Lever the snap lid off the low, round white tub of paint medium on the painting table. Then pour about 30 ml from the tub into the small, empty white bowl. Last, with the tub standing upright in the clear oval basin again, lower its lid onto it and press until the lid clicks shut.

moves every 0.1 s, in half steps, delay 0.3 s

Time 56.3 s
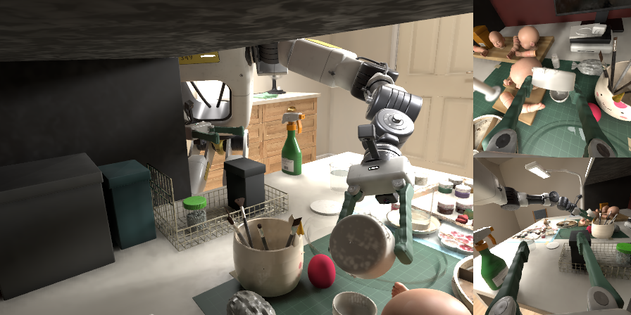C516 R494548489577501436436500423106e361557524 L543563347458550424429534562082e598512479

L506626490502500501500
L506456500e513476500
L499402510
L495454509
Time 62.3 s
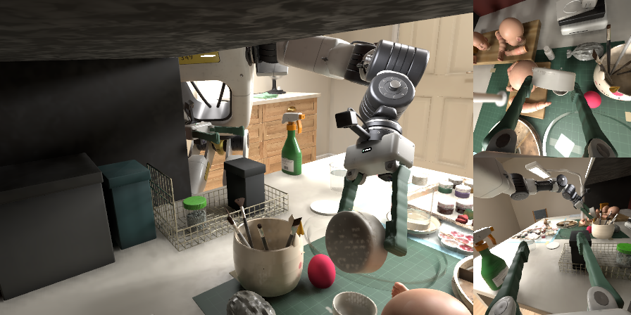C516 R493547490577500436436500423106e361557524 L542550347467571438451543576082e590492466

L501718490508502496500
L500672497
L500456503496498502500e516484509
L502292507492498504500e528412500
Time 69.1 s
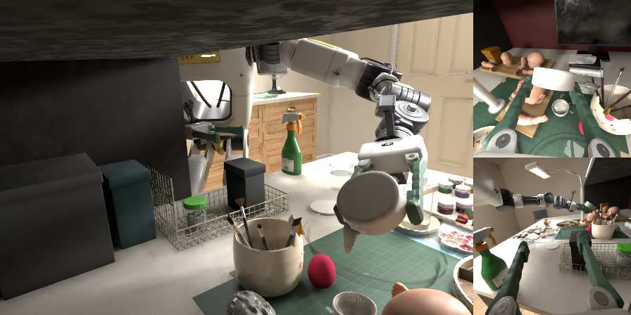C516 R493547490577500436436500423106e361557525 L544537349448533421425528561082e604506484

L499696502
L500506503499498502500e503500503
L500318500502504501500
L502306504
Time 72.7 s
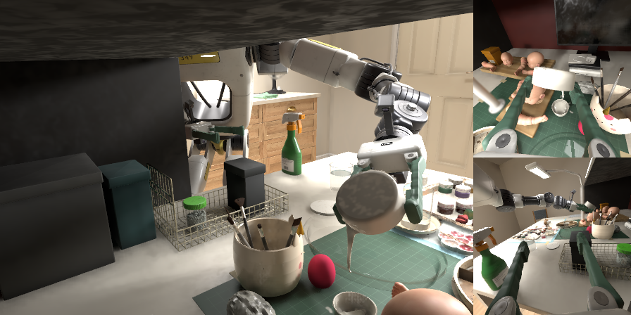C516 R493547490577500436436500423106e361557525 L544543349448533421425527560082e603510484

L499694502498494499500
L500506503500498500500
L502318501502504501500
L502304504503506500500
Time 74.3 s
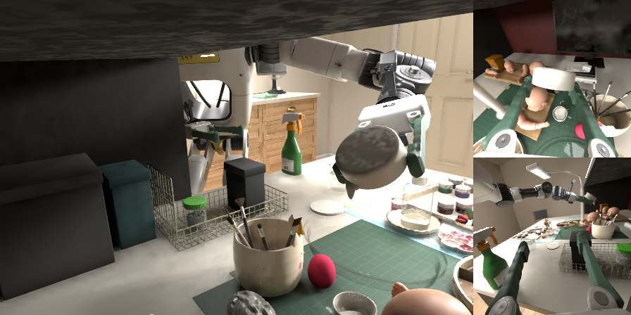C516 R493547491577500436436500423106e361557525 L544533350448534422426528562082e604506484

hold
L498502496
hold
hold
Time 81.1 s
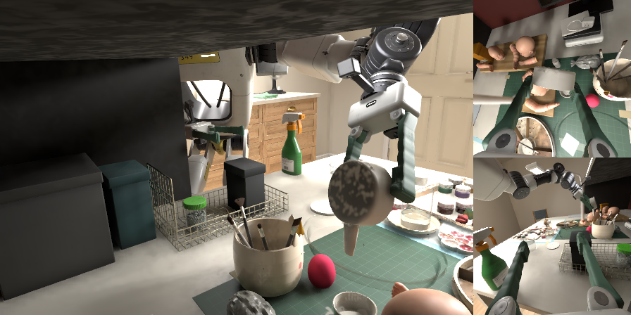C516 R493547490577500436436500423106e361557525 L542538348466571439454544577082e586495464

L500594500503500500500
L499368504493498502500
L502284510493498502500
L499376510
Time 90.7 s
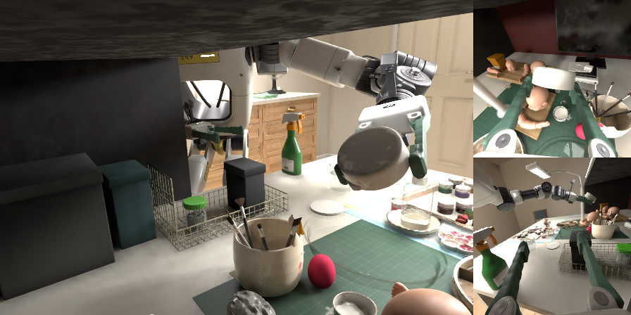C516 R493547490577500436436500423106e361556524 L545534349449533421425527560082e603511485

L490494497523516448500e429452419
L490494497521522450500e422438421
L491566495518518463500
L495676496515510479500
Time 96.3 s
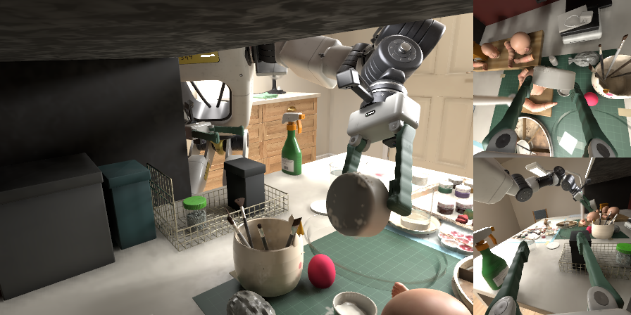C516 R493547490577500436436500423106e361557524 L541562348466575444456540580082e581508465

L497450503
L501504496
hold
hold
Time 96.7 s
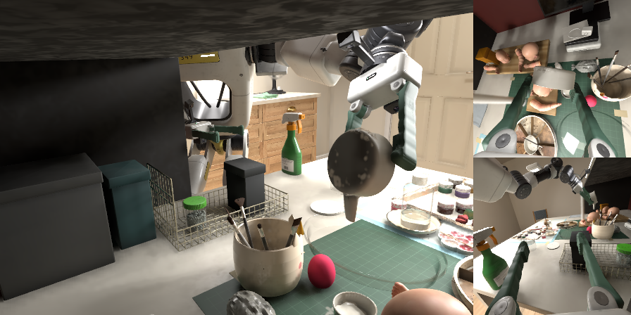C516 R493547491577500436436500423106e361556524 L542532349467571438454544577082e584496463

hold
L497500500
L498502499
hold
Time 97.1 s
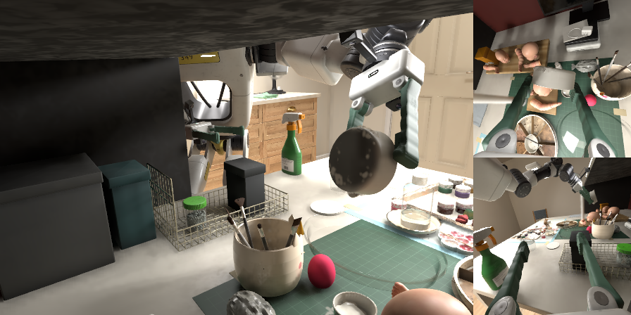C516 R493547490577500436436500423106e361556524 L542533348466572439454544577082e584496463

L499498502
hold
hold
hold
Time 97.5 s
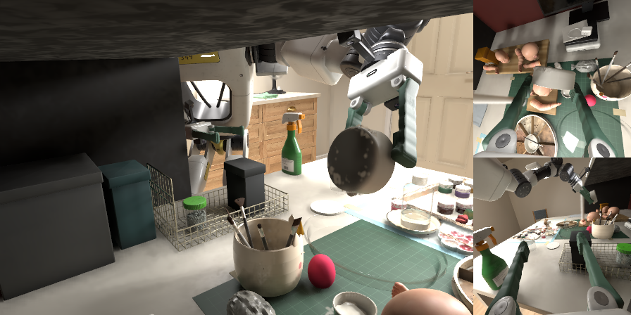C516 R493547490577500436436500423106e361557524 L542533348466572439454544577082e584496463

hold
hold
hold
hold
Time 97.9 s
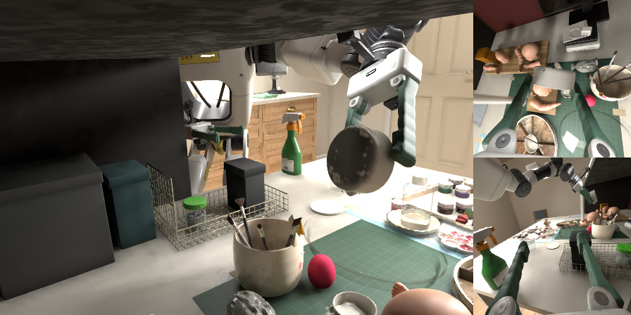C516 R493547490577500436436500423106e361557524 L542533348466572439454544577082e584496463

hold
hold
hold
L504504501492490519500e535528530
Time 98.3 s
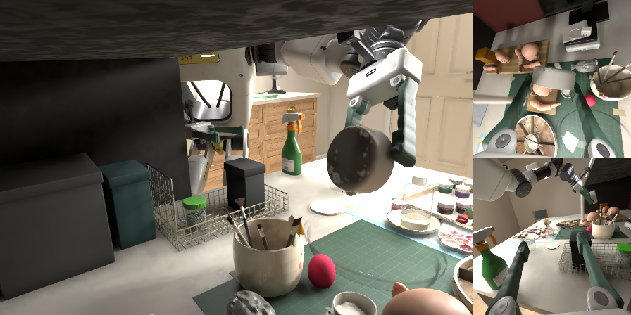C516 R493547490577500436436500423106e361557524 L542533348466572439454544577082e584496463

L507506504483482538500
L510518506481480544500
L507600504488488529500
L500702500498496512500
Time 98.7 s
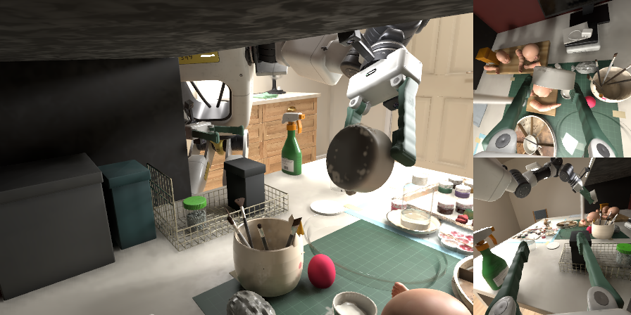C516 R493547490577500436436500423106e361556524 L542533348465569437449543575082e587498465

L497678497
L501480498497498500500
L503304503496498502500
L504316511491498516500
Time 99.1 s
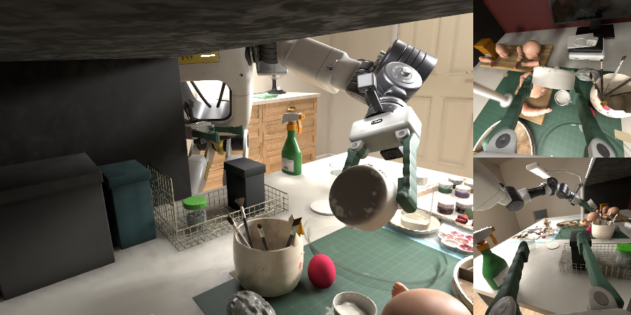C516 R493547491577500436436500423106e361556524 L543554349458556429435536567082e592516476

L504428508483498536500e530514536
L507526501480498543500
L510634498485496527500
L502728501494494508500
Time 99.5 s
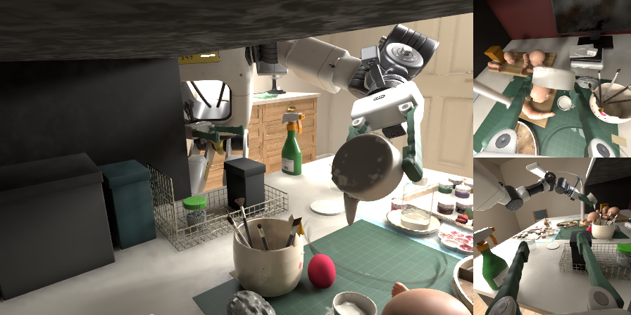C516 R493547491577500436436500423106e361556524 L543534349457551425431535563082e595511477

L497630503
L499412502499500502500
L504290501502506501500
L502356507e528432479
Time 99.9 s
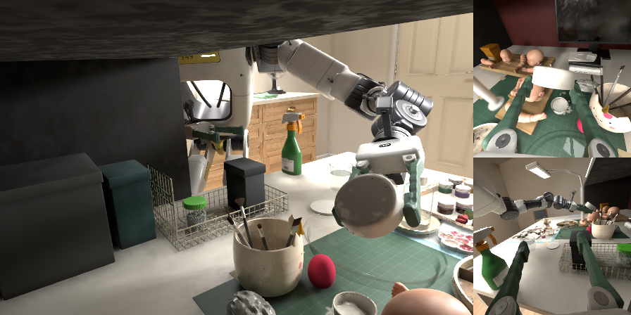C516 R493547490577500436436500423106e361557524 L544564350451535420424527559082e593530487

L499492502
L497646495500496500500
L498736496500492497500
L500600503498496499500
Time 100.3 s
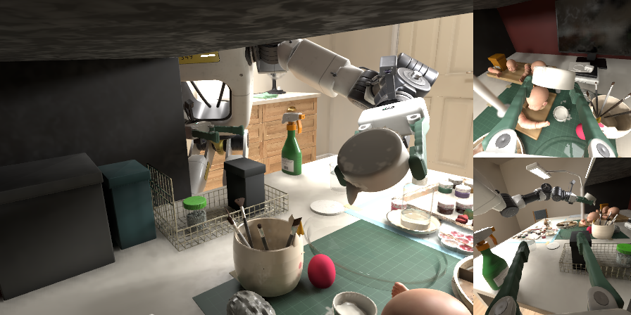C516 R493547491577500436436500423106e361556524 L545534350449534421424527560082e599518484

L500372503499502502500
L502288504503506500500
L500378506
L498526499
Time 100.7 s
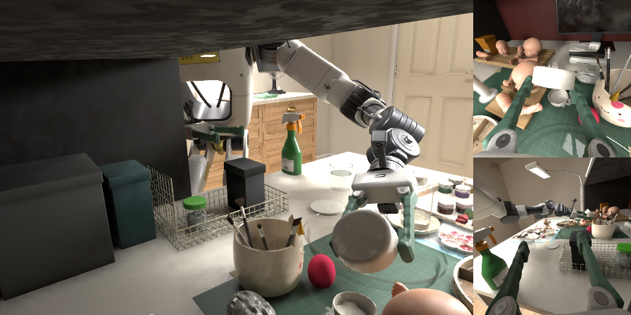C516 R493547490577500436436500423106e361557524 L545557349451533419423528558082e596526487

L501672493500496500500e475562518
L500724497498494499500e458582522
L499550502497496500500e492522509
L499334502499502502500
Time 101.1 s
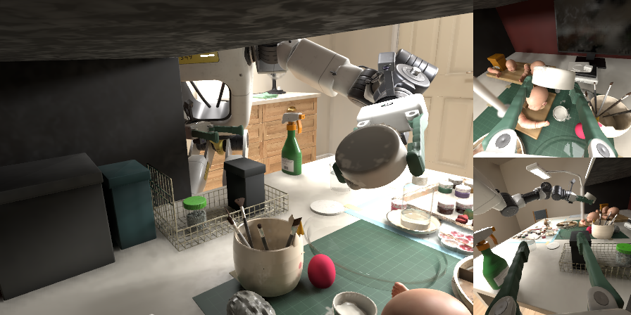C516 R493547491577500436436500423106e361556524 L544537350449534421425527560082e598520484

L502298504503506500500
L500404506
L498558499500500500500
L500694494501496498500
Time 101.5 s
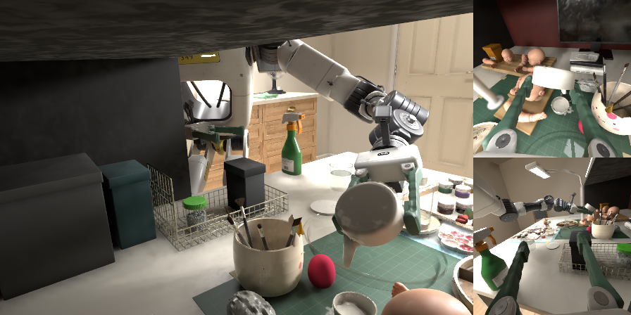C516 R493547490577500436436500423106e361556524 L544547349451532419423528558082e597524486

L498702499498494499500
L500506503497498500500
L502312501500504500500
L500324503506506492500
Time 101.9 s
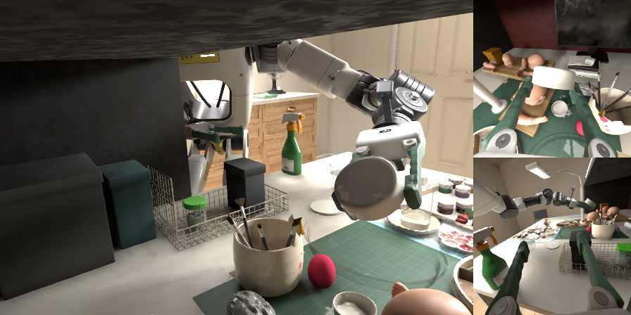C516 R493547490577500436436500423106e361556524 L544552349450535421424527560082e595525486

L494454500511506483500
L494538492514506478500
L496554489516504474500
L494552495515502473500
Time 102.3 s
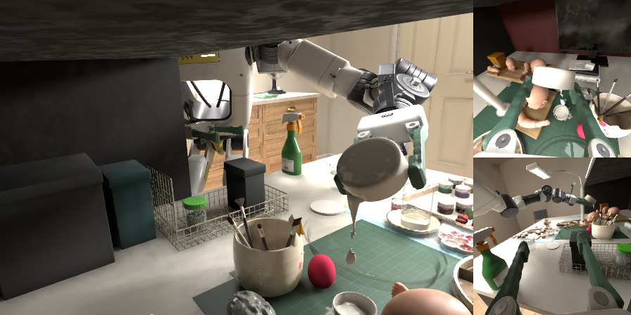C516 R493547491577500436436500423106e361556524 L544536350450535421425529560082e598519484

L491548498516504472500
L494538495515508470500
L494526492515514470500
L494518492515518470500
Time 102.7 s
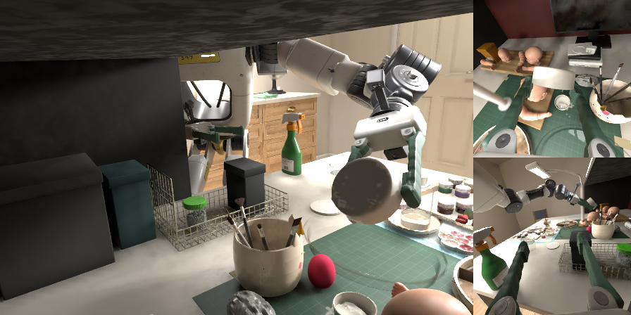C516 R493547490577500436436500423106e361556524 L543546348455552427433534566082e594515477

L492514494513518469500
L492512494513516469500
L492512494513514472500
L497508495510510482500
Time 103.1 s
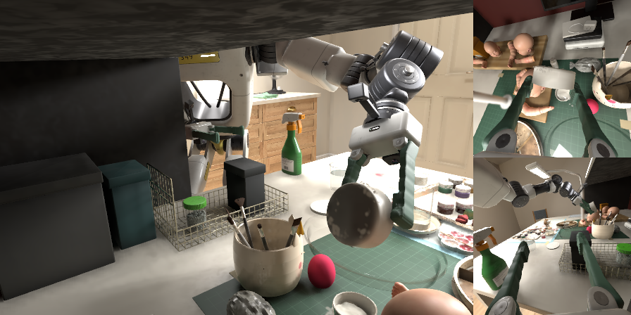C516 R493547490577500436436500423106e361556524 L542553347461568437448540575082e586507467

L498504499504504493500
hold
L500500500
hold
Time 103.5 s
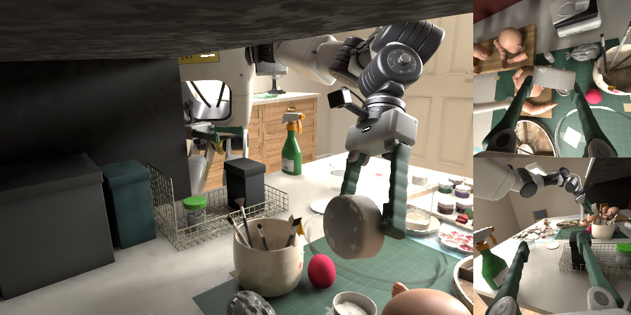C516 R493547490577500436436500423106e361557524 L540555345469579448464541584082e575498458

hold
hold
hold
hold
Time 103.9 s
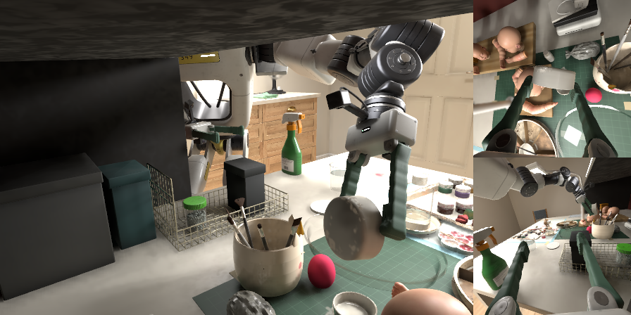C516 R493547490577500436436500423106e361556524 L540555345469580448465542584082e574497458

hold
hold
hold
hold
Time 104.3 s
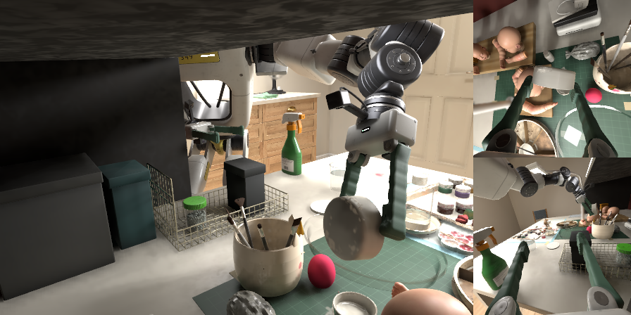C516 R493547490577500436436500423106e361556524 L540555345469580448465542584082e574497458

hold
hold
hold
hold
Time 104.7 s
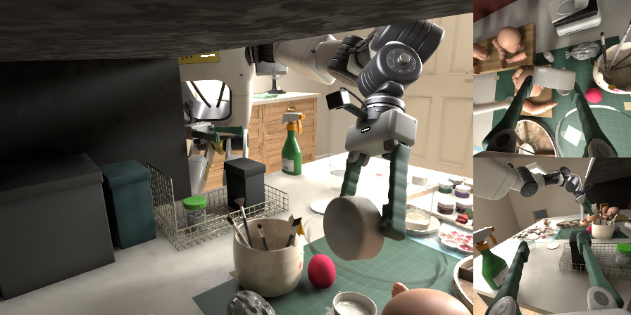C516 R493547490577500436436500423106e361556524 L540555345469580448465542584082e574497458

L502498501497502497500
L502498504494506492500
L505498507489512485500
L505498510486518480500
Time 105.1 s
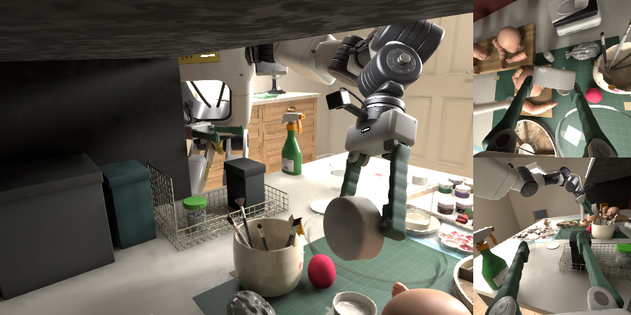C516 R493547490577500436436500423106e361556524 L540555345469579448465542584082e575498458

L504498511485520477500
L505496510484522476500
L504496508482522475500
L505498510481522476500
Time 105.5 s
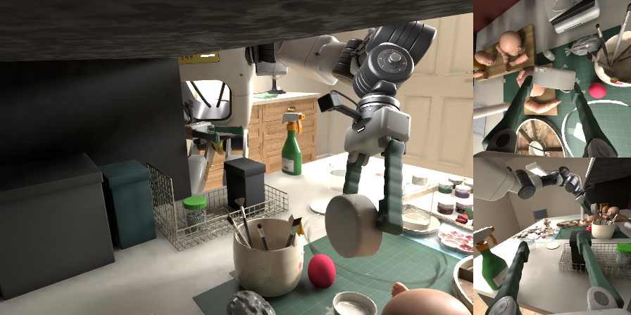C516 R493547490577500436436500423106e361556524 L541555347474578444479552583082e580500462

L505496510481520476500e534500521
L505496510484520476500
L504496511482522475500
L505498512482522475500
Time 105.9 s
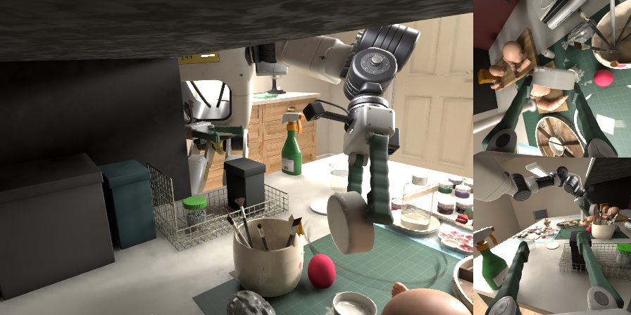C516 R493547490577500436436500423106e361556524 L542554349479575437503565576082e587501466

L505498512481522476500
L507500514482522477500
L507504516484522476500
L506506518482520475500
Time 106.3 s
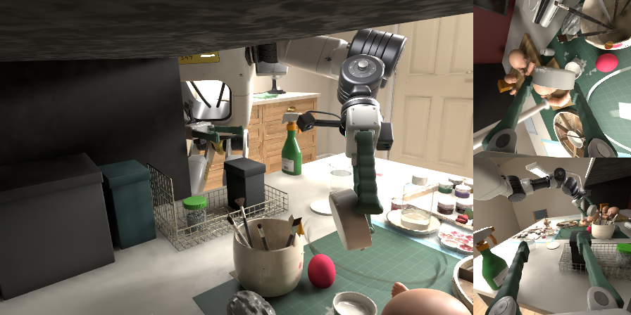C516 R493547490577500436436500423106e361557524 L543554351483570431528571565082e593502471

L507506519481520476500
L509508521482522477500
L507506519482522477500
L506506521482520475500
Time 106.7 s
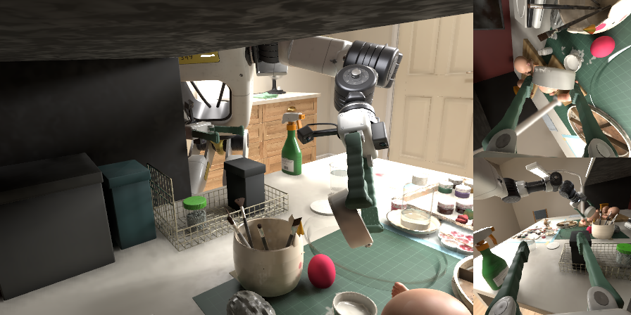C516 R493547490577500436436500423106e361557524 L544554354484565426548571552082e598502475

L506506521482522475500
L509508521481522476500
L509508521481522476500
L506508521481522476500
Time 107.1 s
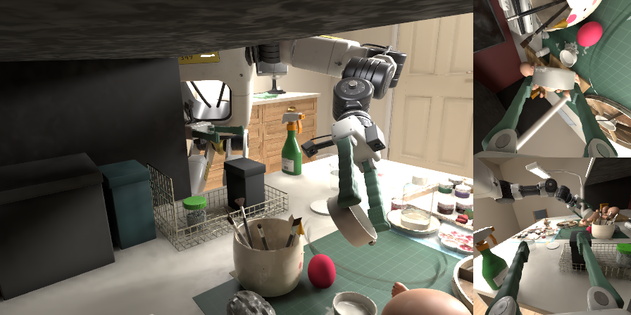C516 R493547490577500436436500423106e361557524 L546556359483558420568566533082e604502482

L505506519481522476500
L507506519482520475500
L506506521482520475500
L508508522482522475500
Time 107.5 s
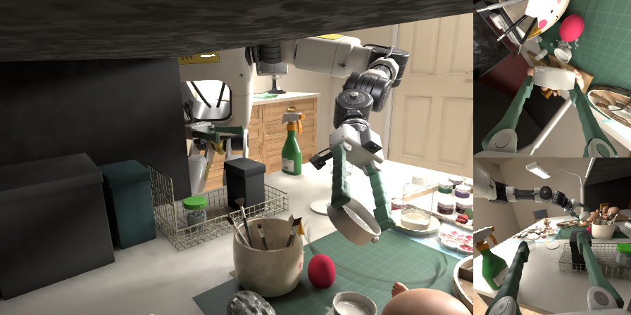C516 R493547490577500436436500423106e361557524 L547557363480551416583554513082e609502488

L508512522481522476500
L506516524481522476500
L507524526482520477500
L508530528482520477500
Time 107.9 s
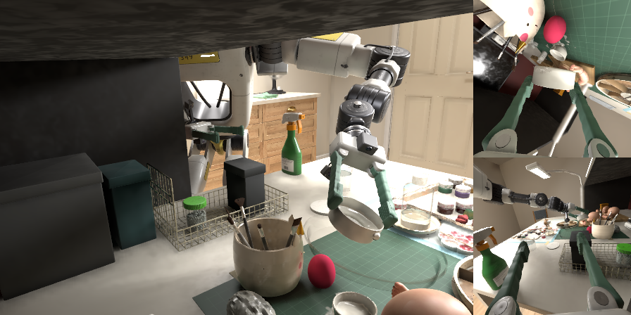C516 R493547490577500436436500423106e361557524 L549559368475543413593535490082e614502495

L508538531484520476500
L507542529482518477500
L505546525486516483500e497514503
L503550518490512487500e494514498
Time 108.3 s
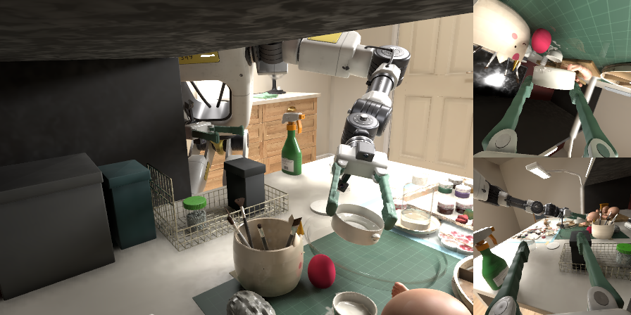C516 R493547490577500436436500423106e361557524 L550565374468537413595516472082e616503499

L502550510
L499550504500502497500
L500538500
L500524500500500500519
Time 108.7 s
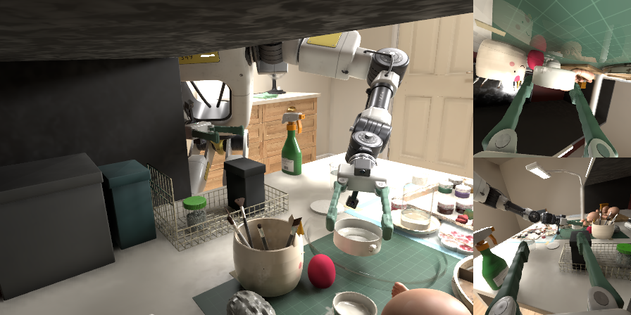C516 R493547490577500436436500423106e361557524 L551573379464533413593502462082e615505499

L502514501
hold
L500502500
hold
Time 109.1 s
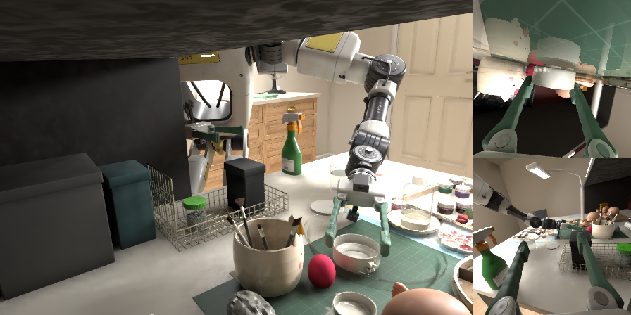C516 R493547490577500436436500423106e361557524 L551582379463533413592500461082e613510498

hold
hold
hold
hold
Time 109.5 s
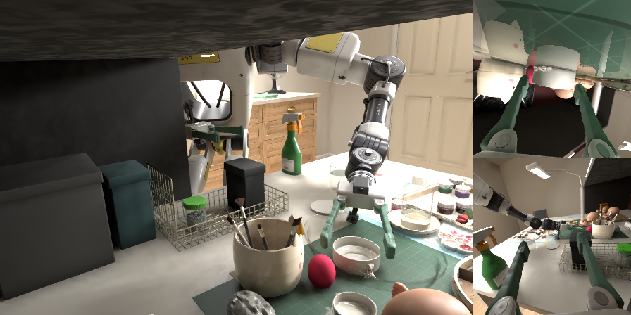C516 R493547490577500436436500423106e361557524 L551583379463533413592500461101e613510498

hold
hold
hold
L501502498
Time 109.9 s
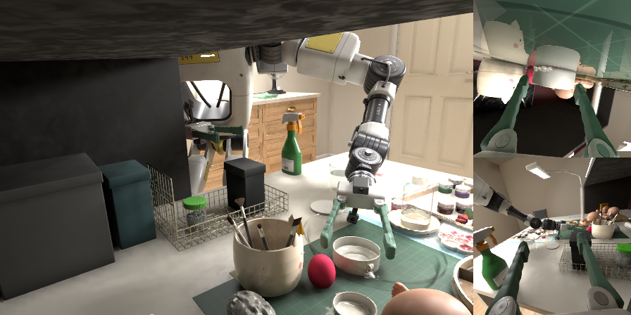C516 R493547490577500436436500423106e361557524 L551583379463533413592500461101e613510498

L503504497
hold
hold
hold
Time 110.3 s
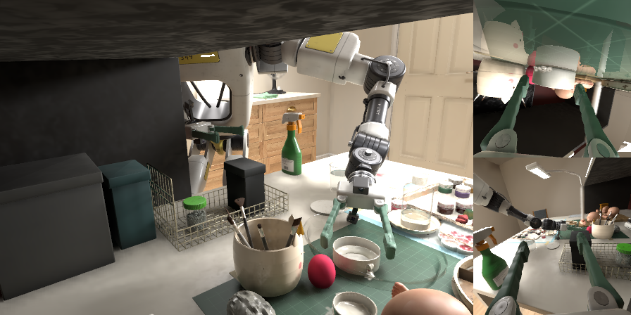C516 R493547490577500436436500423106e361557524 L552583379463533413592500461101e613510498

L500490500
L500476500
L500456503501500498500
L499444510505502497500
